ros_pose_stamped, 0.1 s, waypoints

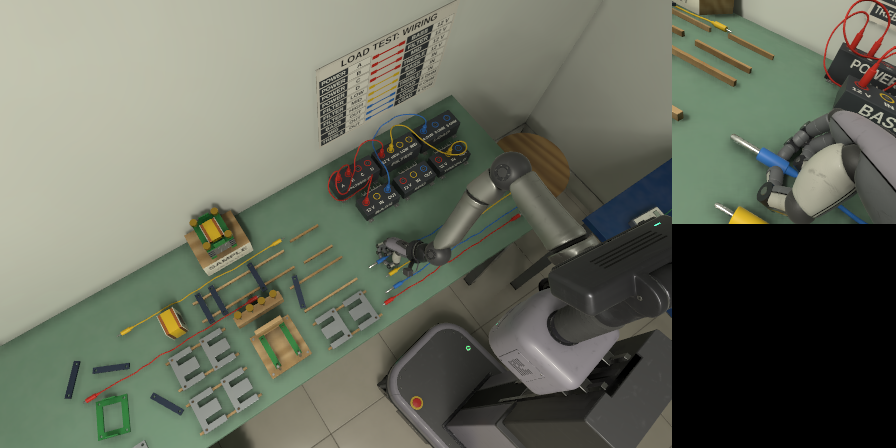R 459 19 -2, 10 48 -87, 99 -16 3, 3, tips 15 26 90, 15 48 92, 5 36 62, -8 34 55. Base. Camera 224 442 1329, 28 -28 -92, -68 -73 1
pose: {position: {x: 0.4593, y: 0.0190, z: -0.0024}, orientation: {x: -0.734, y: -0.630, z: -0.200, w: 0.153}}
gripper: {position: 0.0030}
thumb: {thumb_x: 0.0155, thumb_y: 0.0265, thumb_z: 0.0898}
index: {index_x: 0.0154, index_y: 0.0479, index_z: 0.0915}
middle: {middle_x: 0.0052, middle_y: 0.0364, middle_z: 0.0621}
ring: {ring_x: -0.0083, ring_y: 0.0339, ring_z: 0.0551}
base: {forward: 0.0000, left: 0.0000, turn_left: 0.000}

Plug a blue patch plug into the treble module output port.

pose: {position: {x: 0.4588, y: 0.0189, z: -0.0034}, orientation: {x: -0.735, y: -0.630, z: -0.198, w: 0.154}}
gripper: {position: 0.0000}
thumb: {thumb_x: 0.0156, thumb_y: 0.0354, thumb_z: 0.0865}
index: {index_x: 0.0175, index_y: 0.0394, index_z: 0.0871}
middle: {middle_x: 0.0052, middle_y: 0.0364, middle_z: 0.0591}
ring: {ring_x: -0.0083, ring_y: 0.0339, ring_z: 0.0522}
base: {forward: -0.0001, left: 0.0001, turn_left: 0.000}
